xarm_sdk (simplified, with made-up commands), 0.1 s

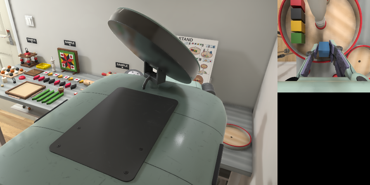R 644 1 75, 0 39 -92, 100 1 0, 33. Base. Camera -343 -182 816, 79 36 -49, 42 -91 1
arm.set_servo_cartesian([643.6, 0.8, 74.6, 179.8, -23.1, 90.7])
arm.set_gripper_position(231)
base.move(0.0, 0.0, 0.0)

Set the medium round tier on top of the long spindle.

arm.set_servo_cartesian([643.7, -6.3, 90.6, 179.7, -23.1, 90.7])
base.move(-0.1, 0.3, 0.0)
